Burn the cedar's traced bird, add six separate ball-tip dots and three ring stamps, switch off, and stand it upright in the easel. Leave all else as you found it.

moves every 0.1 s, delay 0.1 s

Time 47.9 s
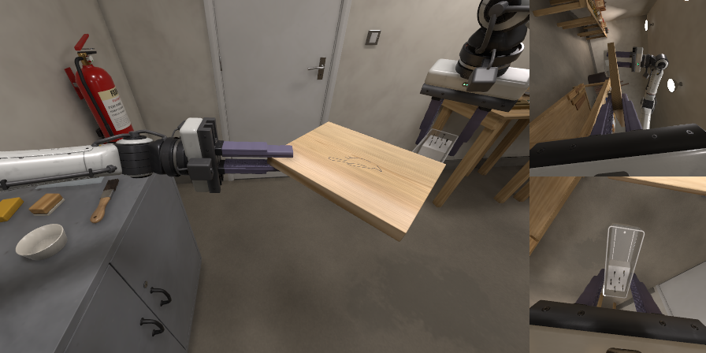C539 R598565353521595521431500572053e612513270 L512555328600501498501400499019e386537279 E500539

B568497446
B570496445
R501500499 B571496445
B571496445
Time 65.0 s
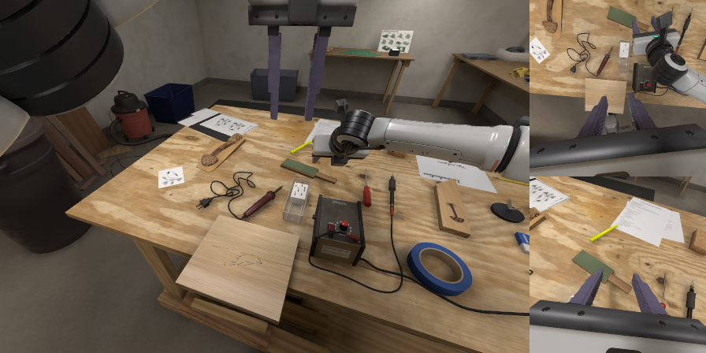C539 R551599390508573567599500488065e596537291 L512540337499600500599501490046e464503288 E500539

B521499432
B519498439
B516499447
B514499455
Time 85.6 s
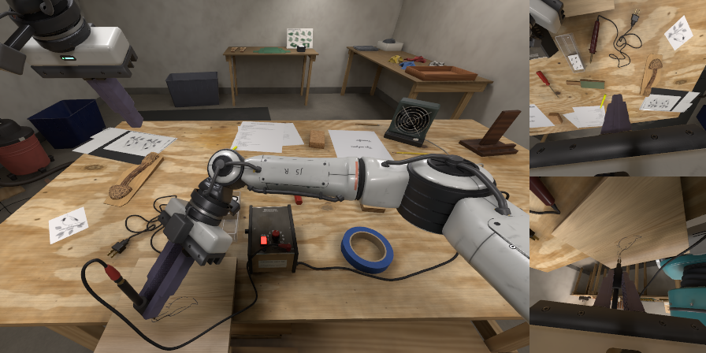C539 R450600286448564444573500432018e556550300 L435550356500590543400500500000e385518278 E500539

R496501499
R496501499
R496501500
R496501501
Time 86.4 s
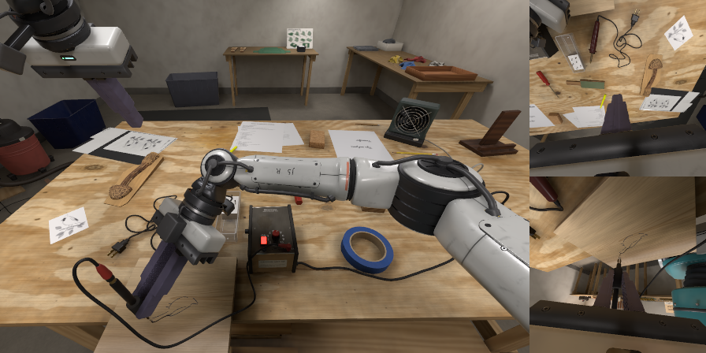C539 R447600287448564444573500432018e553550300 L435550356500590543400500500000e385518278 E500539

hold
R500501502
R503501501
R506501501
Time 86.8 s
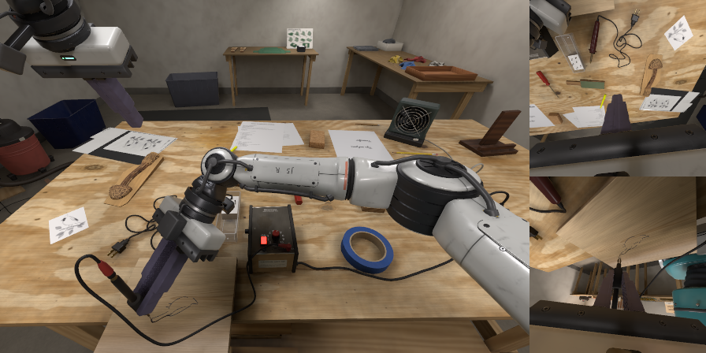C539 R448600287447564444573500432018e554550300 L435550356500590543400500500000e385518278 E500539

R506501501
R505501501
R504501502
R505501502
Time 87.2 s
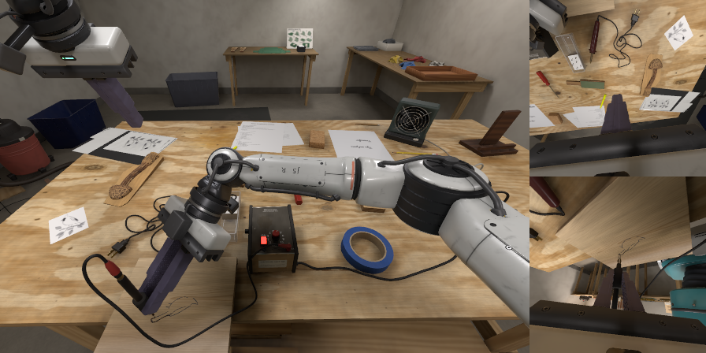C539 R450600288447564444573500432018e556550300 L435550356500590543400500500000e385518278 E500539

R505501502
R504501502
R504501502
R505501502
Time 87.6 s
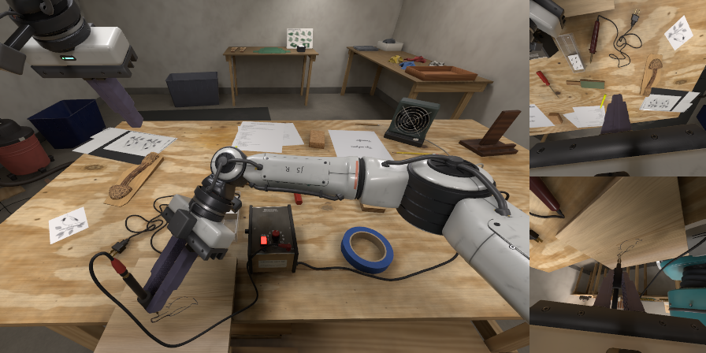C539 R451600288447564444573500432018e557550301 L435550356500590543400500500000e385518278 E500539

R505501502
R504501502
R504501502
R504501503
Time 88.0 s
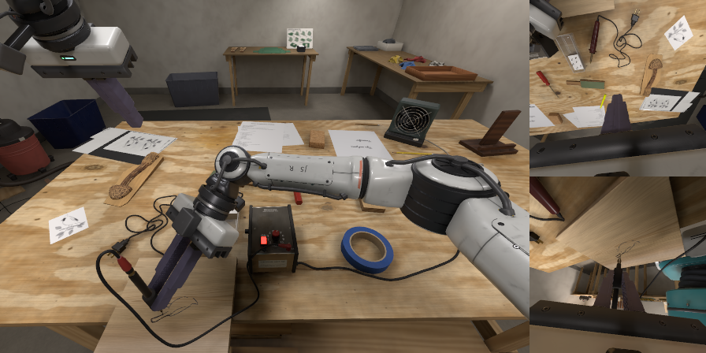C539 R453600289447564444573500432018e559550301 L435550356500590543400500500000e385518278 E500539

R504501503
R504501503
R503501502
hold
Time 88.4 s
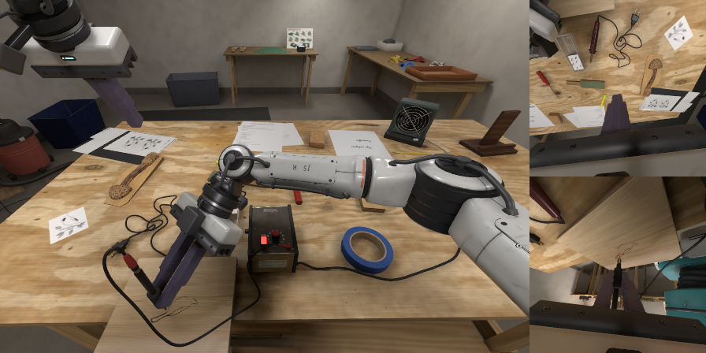C539 R454600290447564444573500432018e559550300 L435550356500590543400500500000e385518278 E500539

R500498500
R500495501
R499495505
R499498510
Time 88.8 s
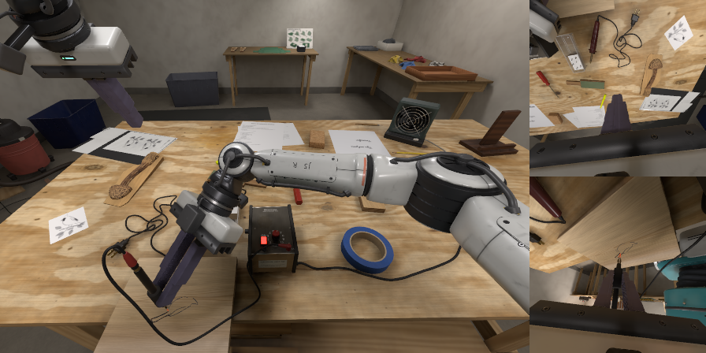C539 R454599291448564444573500432018e559549301 L435550356500590543400500500000e385518278 E500539

R500502508
R500505503
R500504500
R499502500
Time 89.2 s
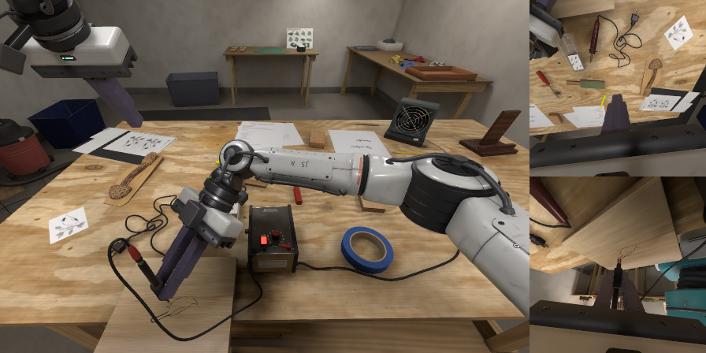C539 R454600293447564444573500432018e558550300 L435550356500590543400500500000e385518278 E500539

R497501501
R494501501
hold
R498500500
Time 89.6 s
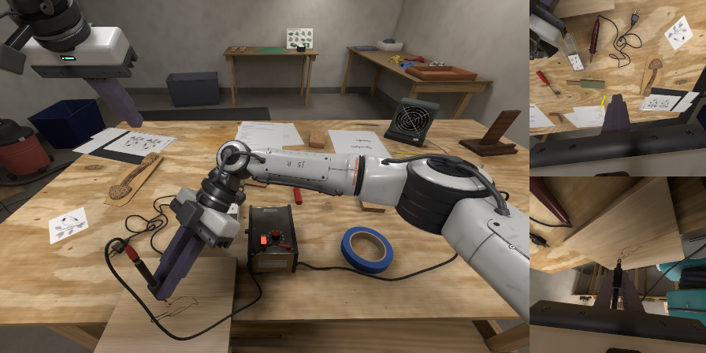C539 R453600293448564444573500432018e556550300 L435550356500590543400500500000e385518278 E500539

R500498501
R501495500
hold
hold
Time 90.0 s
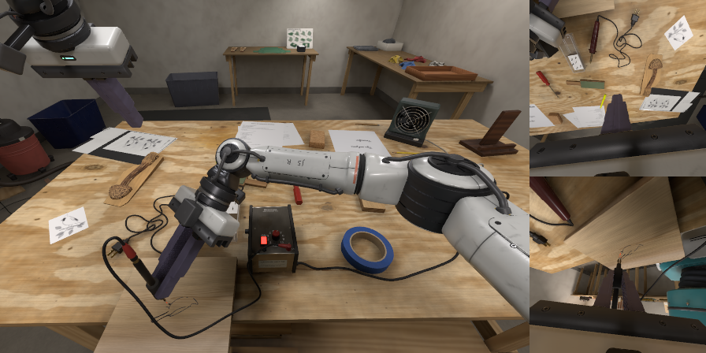C539 R453599293447564444573500432018e557550301 L435550356500590543400500500000e385518278 E500539

hold
hold
R499500498
R498500495
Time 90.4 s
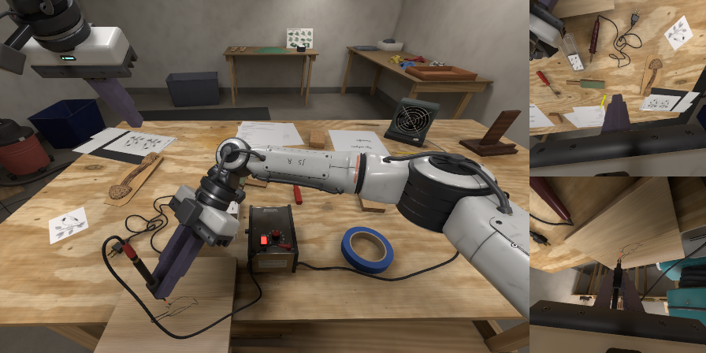C539 R453599293447564444573500432018e557550300 L435550356500590543400500500000e385518278 E500539

R498503496
R499505499
R500504500
hold
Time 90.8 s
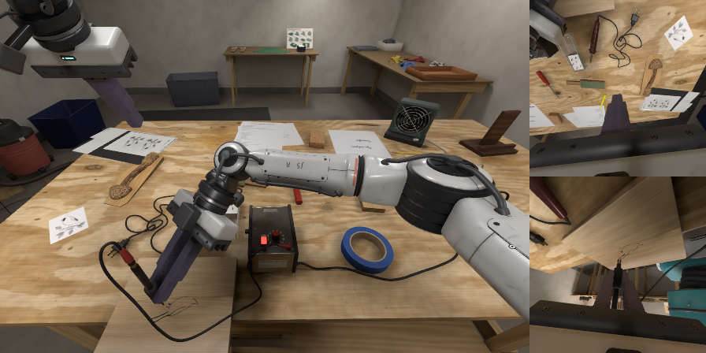C539 R452600292447564444573500432018e556550300 L435550356500590543400500500000e385518278 E500539

R503501500
R505501499
R505501499
R504501500
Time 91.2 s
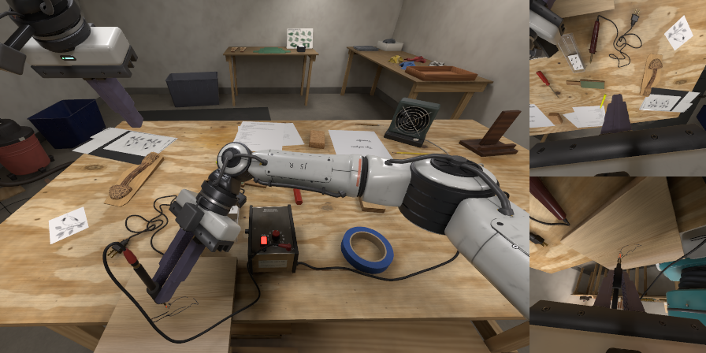C539 R453600291447564444573500432018e558550300 L435550356500590543400500500000e385518278 E500539

R503501500
hold
R500498500
R499496500
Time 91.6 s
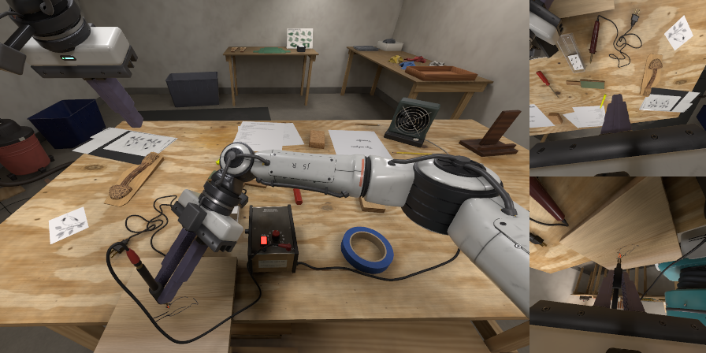C539 R454600291447564444573500432018e559550300 L435550356500590543400500500000e385518278 E500539

R498495498
R499498497
R499502498
R500505500
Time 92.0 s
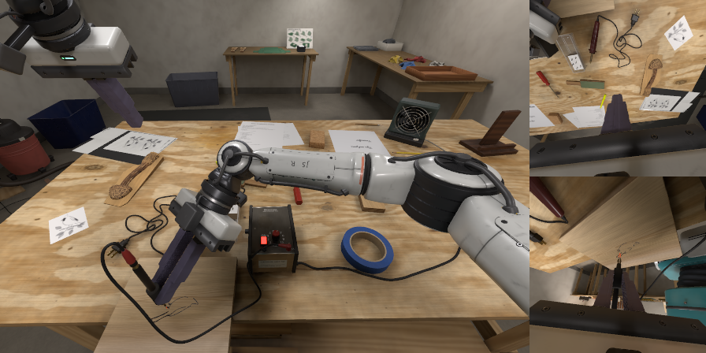C539 R454600291448564444573500432018e558550301 L435550356500590543400500500000e385518278 E500539

R500504500
hold
R500501503
R501501506
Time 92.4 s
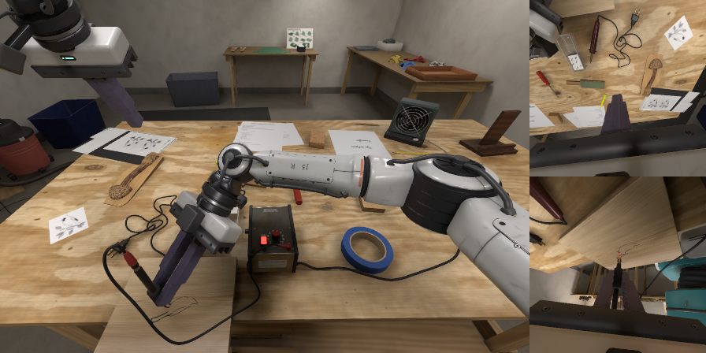C539 R454600291447564444573500432018e558550301 L435550356500590543400500500000e385518278 E500539

R501501506
R502501504
R502501504
R502501504
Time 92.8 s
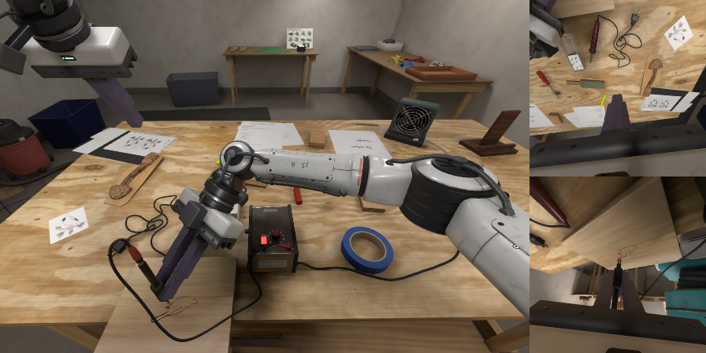C539 R454600293447564444573500432018e558550301 L435550356500590543400500500000e385518278 E500539

R503501504
R503501503
R503501503
R503501503500500499500
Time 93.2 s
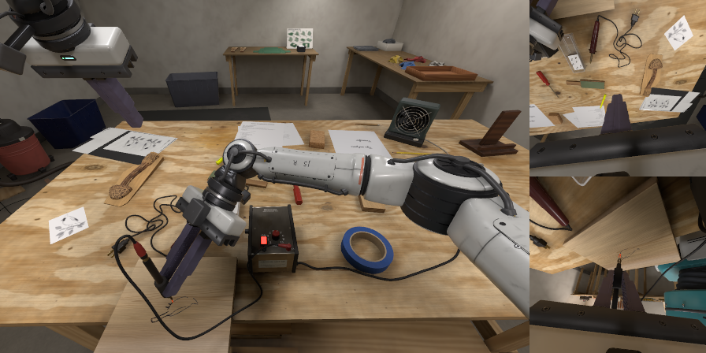C539 R456600294447564444573500432018e559550301 L435550356500590543400500500000e385518278 E500539

R504501503
R504501502
R504501502
R504501502
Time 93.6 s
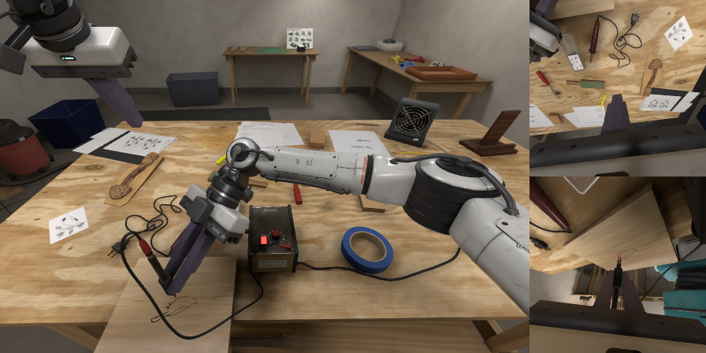C539 R457600295447564444573500432018e560550301 L435550356500590543400500500000e385518278 E500539

R504501501
R504501501
R504501501
R504501501
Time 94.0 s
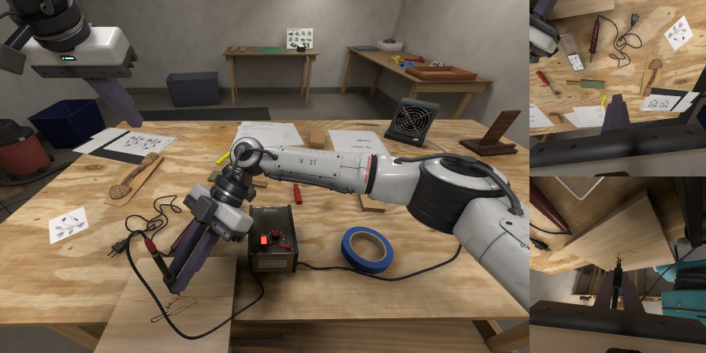C539 R459600296447564444573500432018e561550300 L435550356500590543400500500000e385518278 E500539

R505501500
R505501500
R504501500
R504501499
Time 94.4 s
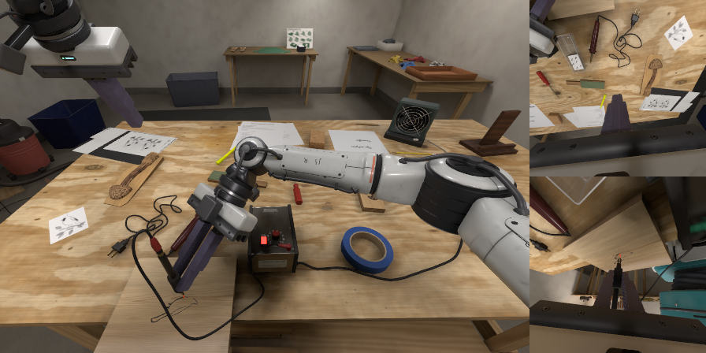C539 R460600296447564444573500431018e563550300 L435550356500590543400500500000e385518278 E500539

R504501499
R504501499
R503501500
hold
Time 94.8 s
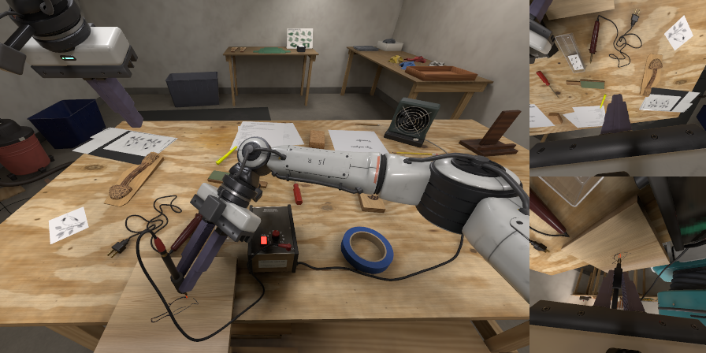C539 R462600296447564444573500432018e564550300 L435550356500590543400500500000e385518278 E500539

R500498500
R500496500
R504495498
R508497498
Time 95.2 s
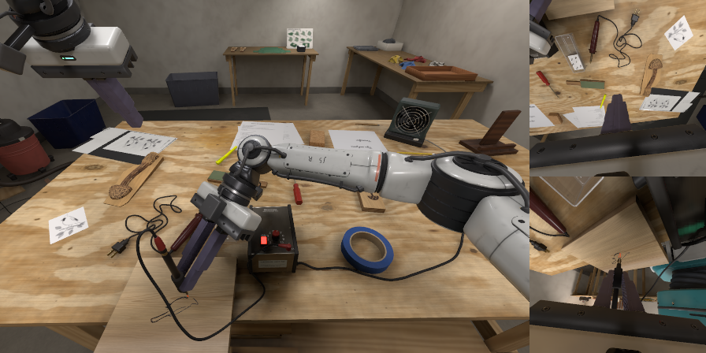C539 R463599295448564444573499432018e565549300 L435550356500590543400500500000e385518278 E500539

R507499499
hold
hold
hold
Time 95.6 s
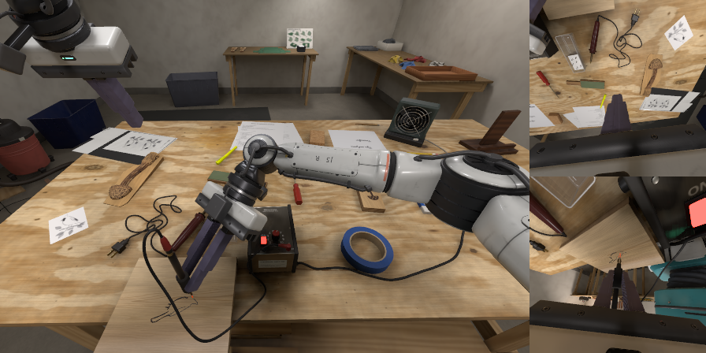C539 R465599295448564444573500432018e567549300 L435550356500590543400500500000e385518278 E500539

hold
hold
R500503500
R500506500
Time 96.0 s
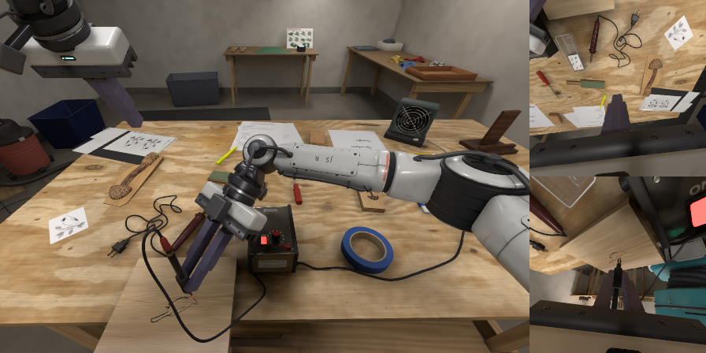C539 R465599295448564444573500432018e567550300 L435550356500590543400500500000e385518278 E500539

R500505500
hold
R502501499
R504501497
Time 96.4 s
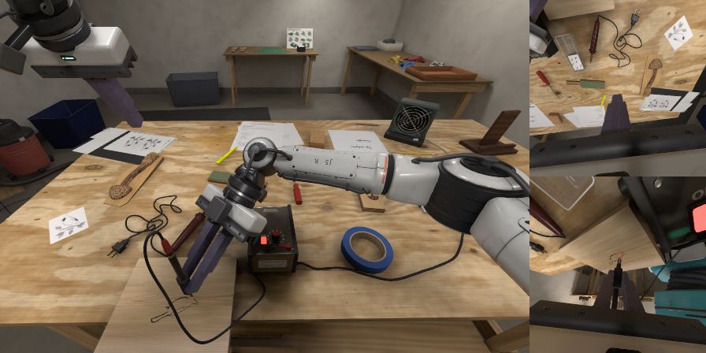C539 R465600295447564444573500432018e567550300 L435550356500590543400500500000e385518278 E500539

R504501497
R504501497
R504501498
R503501498
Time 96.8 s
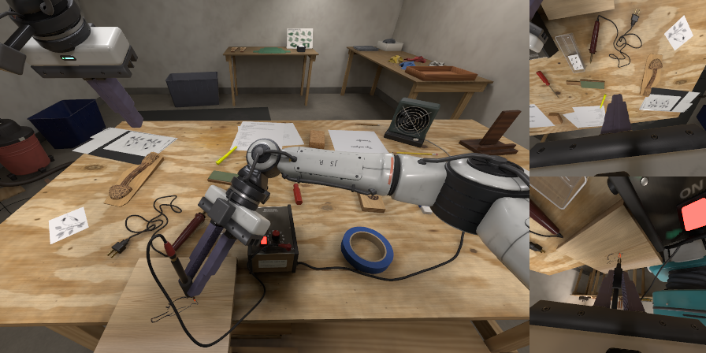C539 R466600294447564444573500431018e569550300 L435550356500590543400500500000e385518278 E500539

R503501497
R503501497
R503501497
R502501497
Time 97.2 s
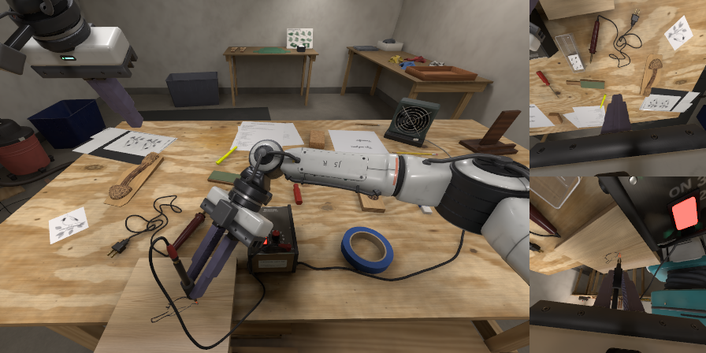C539 R467600293447564444573500432018e571550300 L435550356500590543400500500000e385518278 E500539

hold
hold
R497501500
R494501501
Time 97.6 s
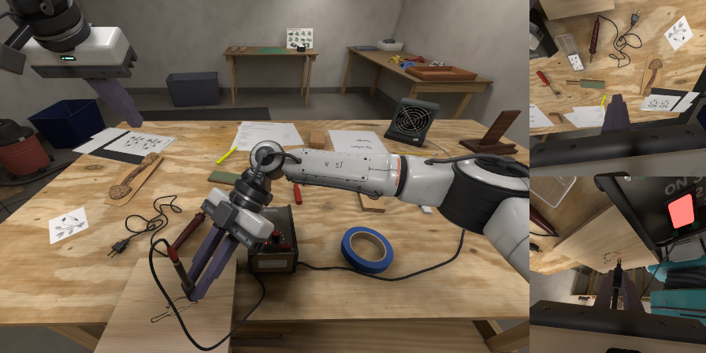C539 R467600292448564444573500432018e570550300 L435550356500590543400500500000e385518278 E500539

R494501501
R495501501
R496501501
R496501500
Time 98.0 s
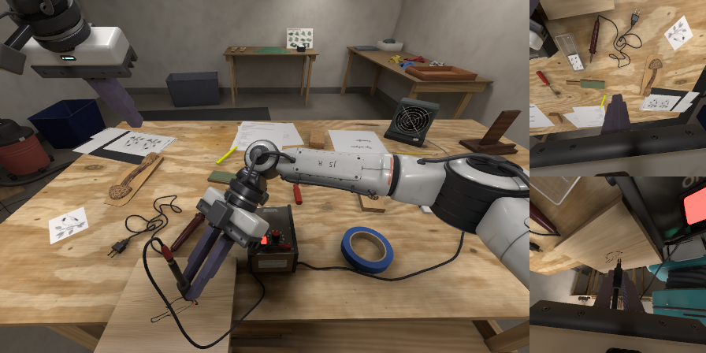C539 R465600293448564443573499432018e568550300 L435550356500590543400500500000e385518278 E500539

R495501500
R496501500
R497501500
hold
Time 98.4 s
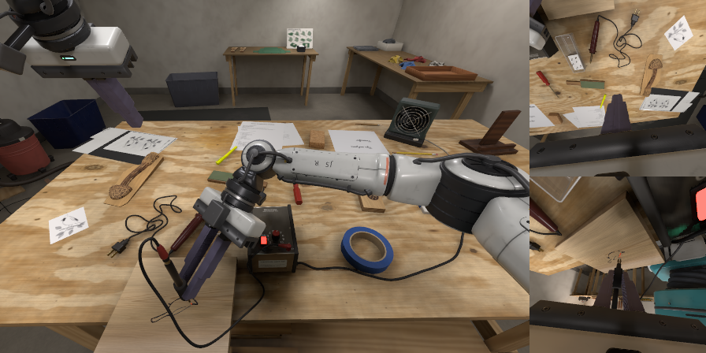C539 R464600293448564444573499432018e567550300 L435550356500590543400500500000e385518278 E500539

R499501498
R498501495
R497501495
R497501497
